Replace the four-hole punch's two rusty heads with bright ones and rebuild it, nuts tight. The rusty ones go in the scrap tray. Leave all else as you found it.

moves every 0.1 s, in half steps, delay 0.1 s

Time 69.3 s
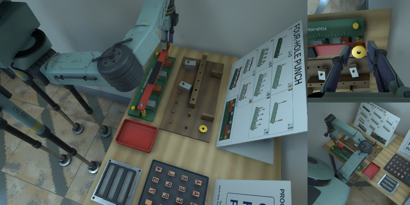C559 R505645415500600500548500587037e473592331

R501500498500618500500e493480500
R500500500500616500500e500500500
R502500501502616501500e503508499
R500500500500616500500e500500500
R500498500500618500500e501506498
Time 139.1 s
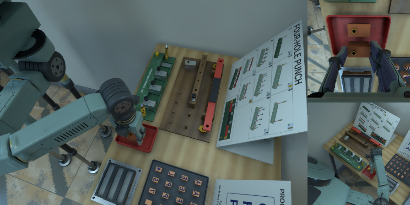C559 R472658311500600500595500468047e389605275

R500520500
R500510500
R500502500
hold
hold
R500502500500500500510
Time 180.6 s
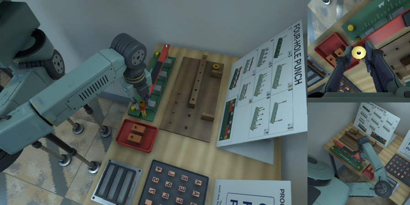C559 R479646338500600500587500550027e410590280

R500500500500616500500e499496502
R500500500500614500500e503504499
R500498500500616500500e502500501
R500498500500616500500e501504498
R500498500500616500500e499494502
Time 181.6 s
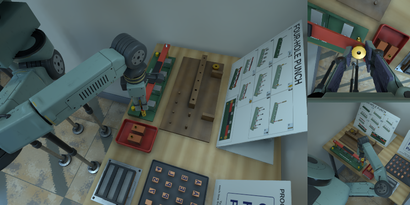C559 R479646338500600500497500400027e410589281

R500498500500616500500e501504498
R500498500500616500500e496492502
R500498500500614500500e499496502
R500498500500614500500e500502500
R500498500500614500500e501504498
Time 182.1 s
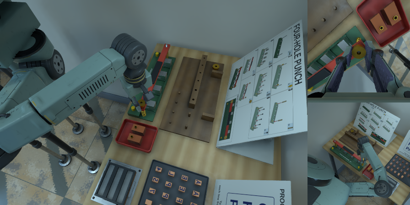C559 R479646338500600500412500453027e409588281

R500498500500606500500
R500498500500586500500e494482506
R500498500500552500500e499496502
hold
R500498500500504500500
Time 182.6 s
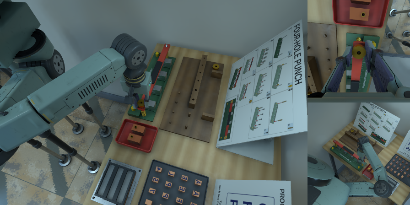C559 R479646338500600500403500524027e409587281

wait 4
R500496500
hold
hold
R500496500500500500510
R500496500500500500509
hold
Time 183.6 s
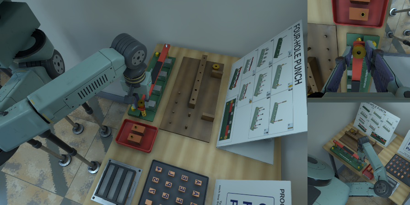C559 R479645338500600500403500525031e409587281

hold
R500500500500480500500
R500500500500446500500
R500500500500416500500
R500502500500398500500e517548487
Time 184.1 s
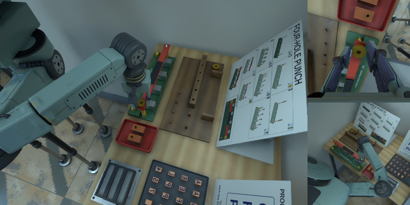C559 R479645338500600500400500499036e409589281

R500500500500388500500
R499500502500386500500e514538492
R500500500500386500500e507516497
R500500500500384500500e503504499
R500500500498382499500e499494502
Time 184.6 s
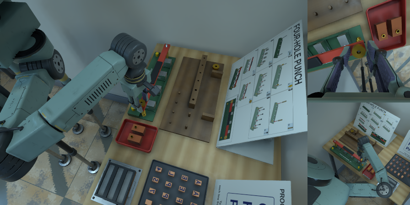C559 R479645338500600500457500410036e413599278

R500502500500382500500e500500500
R500500500500386500500e500500500
R500500500500386500500e502500501
R500500500500384500500e500500500
R500500500500382500500e502502501
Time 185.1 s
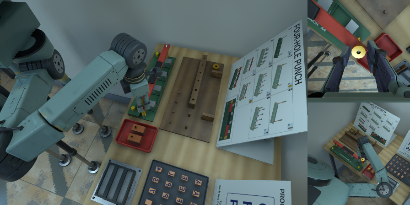C559 R479645338500600500558500419036e413599278

R500500500500382500500e500500500
R500500500500384500500e500500500
R500500500500384500500e500498500
R500500500500386500500e500500500
R500500500500384500500e500500500
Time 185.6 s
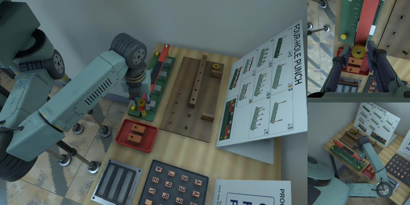C559 R479645338500600500600500501036e413599278

R500500500500384500500e500502500
R500500500500382500500e500500500
R500500500500384500500e500500500
R500500500500386500500e500498500
R500500500500384500500e502500501
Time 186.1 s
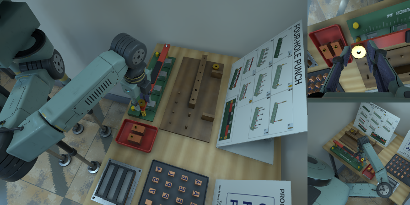C559 R479645338500600500548500588036e413599278

R500500500500392500500e499496502
R500500500500402500500
R500500500500428500500
R500500500500464500500
hold
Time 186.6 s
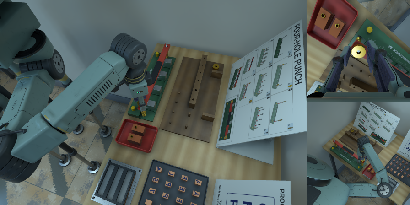C559 R479645338500600500468500595036e414601278

hold
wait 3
R500502500
hold
hold
hold
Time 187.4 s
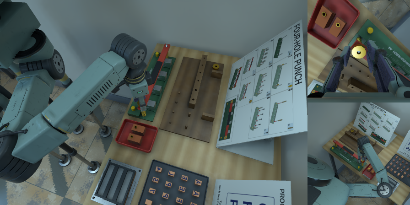C559 R479646338500600500467500594036e414602278

R500500500500500500472
hold
hold
hold
hold
hold
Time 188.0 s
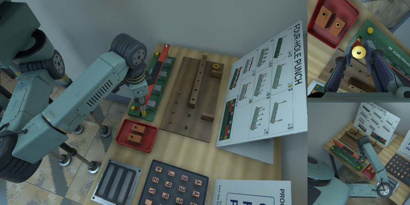C559 R479646338500600500467500594028e414602278

hold
hold
R500500500500520500500
R500500500500554500500e490468505
R500500500500584500500
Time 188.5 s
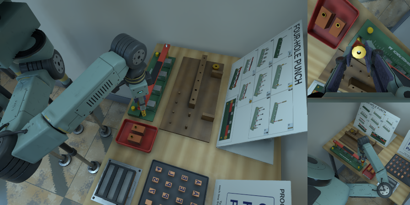C559 R479646338500600500472500596027e414601278

R500500500500602500500
R500500500500612500500
R500500500500616500500
R502500501500616500500e493476507
R502500501500614500500e501496503
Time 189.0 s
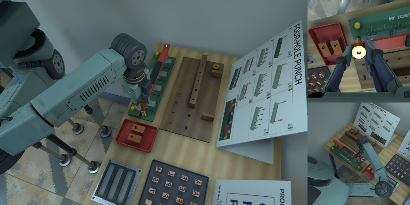C559 R479646338500600500559500580027e410589281

R502500501500616500500e503504499
R500500500500614500500e504508498
R500500500500616500500e500498500
R500500500500614500500e502498501
R500500500500616500500e498492503
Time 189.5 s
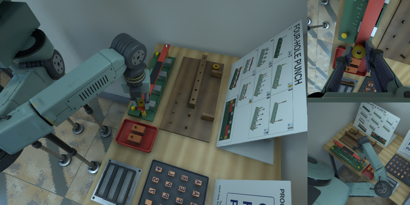C559 R479646338500600500599500489027e410589281

R500500500500616500500e503506499
R500500500500616500500e502502501
R500500500500618500500e503504499
R500500500500614500500e499494502
R500500500500614500500e500498500
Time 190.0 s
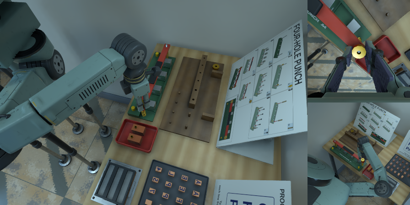C559 R479646338500600500528500404027e410589281

R500500500500616500500e501504498
R500500500500618500500e500502500
R500500500500618500500e501506498
R500500500500614500500e499494502
R500500500500616500500e500498500
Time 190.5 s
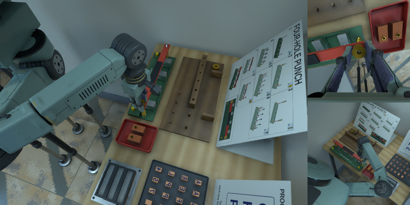C559 R479646338500600500438500421027e410589281

R500500500500616500500e499494502
R500500500500610500500e501506498
R500500500500598500500e499498502
R500500500500572500500
R500500500500534500500
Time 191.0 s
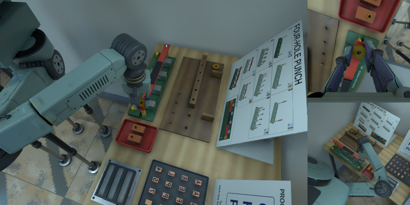C559 R479646338500600500401500516027e409588281

hold
hold
R500500500500500500510
hold
hold
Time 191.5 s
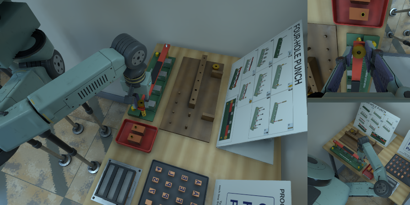C559 R479646338500600500403500525028e409587281

hold
R500500500500494500500
R500500500500464500500
R500500500500432500500
R500500500500406500500e516546486
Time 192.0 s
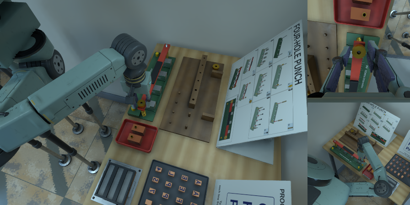C559 R479646338500600500401500514037e409588281

R500502500500390500500
R499502502500384500500
R500500500498386499500e510528495
R500500500500386500500e506512499
R500500500499384502500e502496501
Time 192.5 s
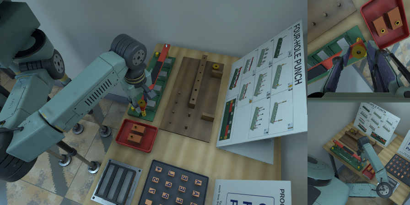C559 R479646338500600500440500420037e413600278

R500500500500384500500e502500501
R502500501500384500500e500496500
R500500500500384500500e500500500
R500500500500382500500e499496502
R500500500500384500500e500502500
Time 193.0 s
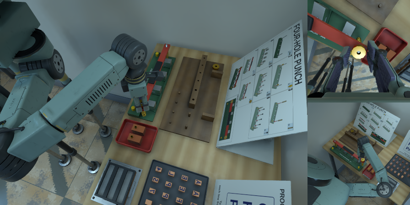C559 R479646338500600500530500405037e413599278

R500500500500384500500e499494502
R500500500500384500500e500500500
R500500500500384500500e500500500
R500500500500384500500e501506498
R500500500500382500500e503506499
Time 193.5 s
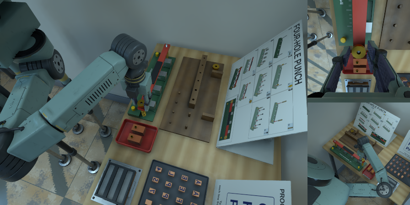C559 R479646338500600500599500490037e413599278

R500500500500384500500e500500500
R500500500500386500500e502500501
R500500500500384500500e500500500
R500500500500384500500e502502501
R500500500500386500500e499494502
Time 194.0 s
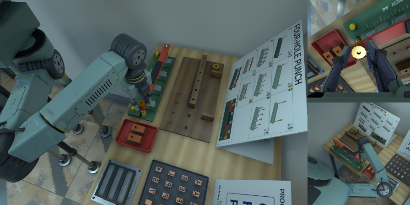C559 R479646338500600500565500576037e413600278

R500500500500388500500
R500500500500396500500
R500500500500414500500
R500500500498450499500
R500500500498480499500
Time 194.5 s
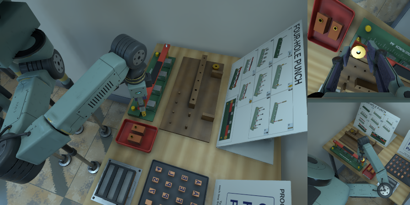C559 R479646338500600501475499597037e415605277

hold
hold
R500500500499500502471
hold
hold
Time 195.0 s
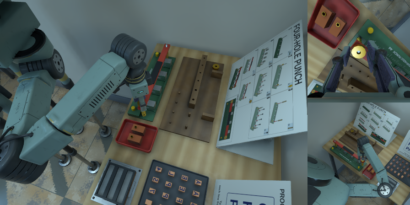C559 R479646338500600499466501594033e416605278

hold
hold
hold
hold
hold
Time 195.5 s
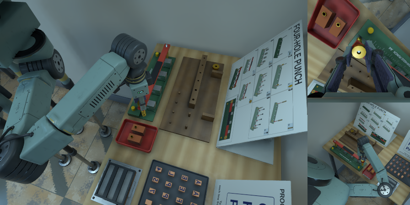C559 R479646338500600499467501594027e416605278

R500500500500506500500
R500500500500536500500
R500500500500570500500e486468503
R500500500501596498500
R500500500501610498500
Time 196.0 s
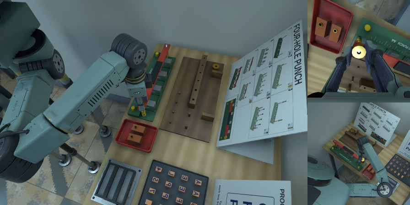C559 R479646338500600499510501600027e414600278

R500500500500616500500
R500500500500614500500e481448512
R500500500500614500500
R500500500500618500500e491476506
R502500501500618500500e497492501
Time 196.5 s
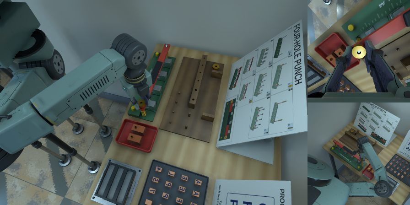C559 R479646338499600500587501550027e410589281

R502500501500616500500e501502498
R502500501498616499500e501504498
R502500501498616499500e501504498
R502500501498616499500e498498499
R502500501498614499500e497492501
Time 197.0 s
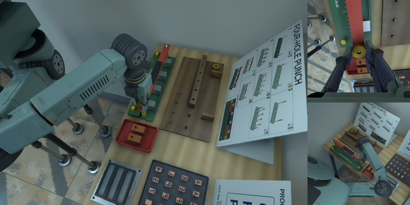C559 R479646338499600500585501448027e410589281

R500500500498614499500e498500499
R501500498498616499500e497498501
R501500498498614499500e501504498
R500500500498618499500e500500500
R500500500498614499500e501504498
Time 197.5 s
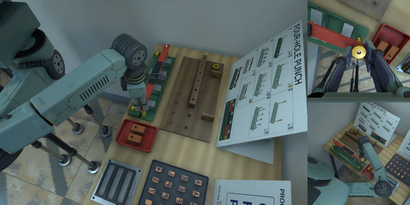C559 R479646338499600500497500400027e410589281

R500500500498616499500e499494502
R501500498498616499500e499494502
R500500500500614500500e502500501
R500500500499614502500e502498501
R500500500499616502500e502496501
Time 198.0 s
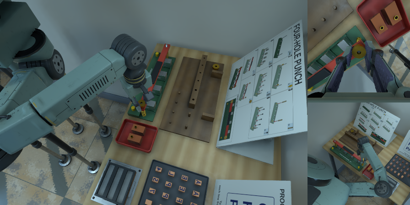C559 R479646338500600500412500453027e410589281

R500500500500606500500e501496503
R500500500499586502500
R500500500499552502500
hold
R500500500500504500500
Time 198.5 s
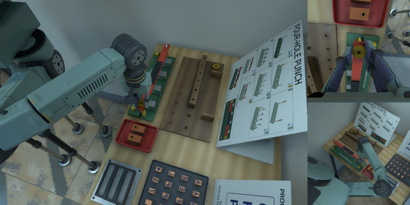C559 R479646338500600500403500525027e409586282

hold
hold
R500500500500500500510
hold
hold
hold
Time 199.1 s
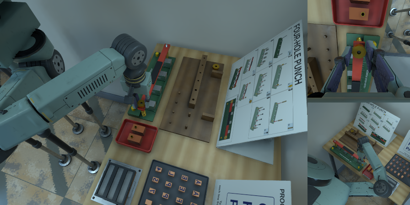C559 R479646338500600500403500525035e409586282

R500500500500494500500e502510497
R500500500500464500500e508526491
R500500500500430500500
R500500500500404500500
R500500500500390500500
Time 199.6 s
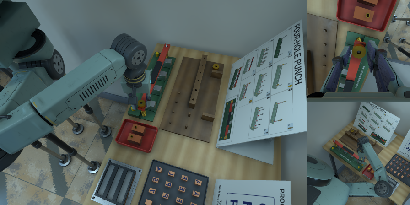C559 R479646338500600500400500500037e410590280

R500500500500386500500
R500502500499384502500
R500502500499386502500e508514498
R500500500500384500500e502500501
R500498500500386500500e497494501
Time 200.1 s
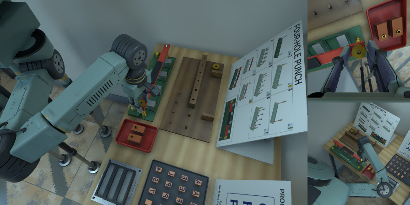C559 R479646338499600500449500414037e414600278

R500500500500386500500e500500500
R500500500500386500500e498500499
R500500500500382500500e500500500
R500500500500384500500e497494501
R500500500500382500500e500502500
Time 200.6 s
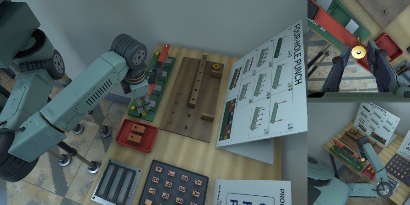C559 R479646338500600500549500413037e413600278

R500500500500384500500e498500499
R500500500502384501500e500500500
R500500500500386500500e499496502
R500500500500382500500e500502500
R500500500500384500500e499494502
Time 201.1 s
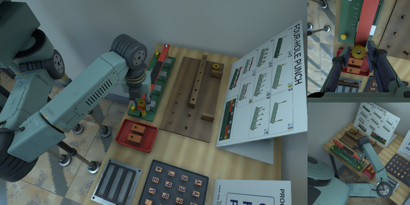C559 R479646338500600500600500501037e413599278

R500500500500384500500
R500500500500386500500e503504499
R500500500500384500500e503506499
R500500500500386500500e498488503
R500500500500388500500
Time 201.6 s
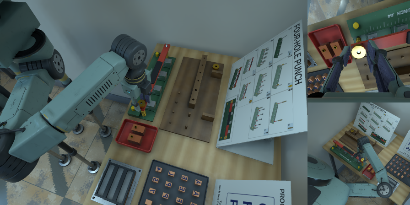C559 R479646338500600500547500588037e413600278

R500500500500394500500e508518498
R500500500500412500500
R500500500499446502500
hold
hold
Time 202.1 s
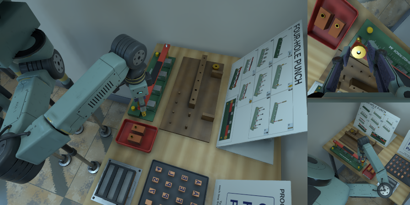C559 R479646338500600500468500595037e415604278

hold
R500500500500500500471
hold
hold
hold
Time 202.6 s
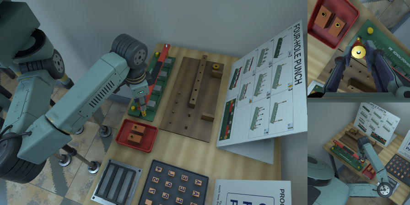C559 R479646338499600500467500594028e415604278

hold
hold
hold
hold
R500500500501520498500
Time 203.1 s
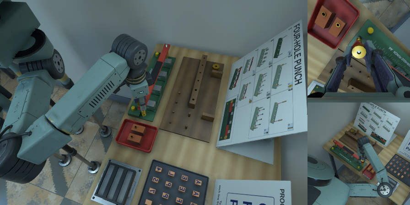C559 R479646338499600500467500594027e415604278

R500500500501552498500
R500500500500584500500
R499500502500604500500
R499500502500614500500
R500500500500616500500
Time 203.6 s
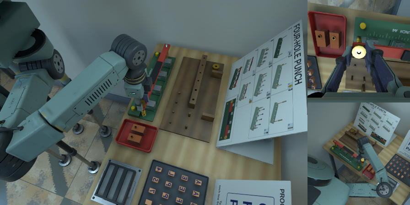C559 R479646338500600500531500595027e413599278

R500500500500616500500e481446514
R500500500500616500500e489466510
R502500501500616500500e496482507
R502500501500614500500e503504499
R502500501500616500500e499494502
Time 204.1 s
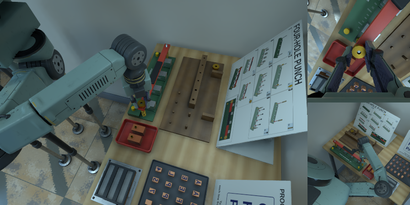C559 R479646338500600500598500519027e409589281

R502500501500614500500e502498501
R502500501500616500500e502498501
R502500501500616500500e503504499
R502500501500616500500e504506498
R501500498500618500500e502500501
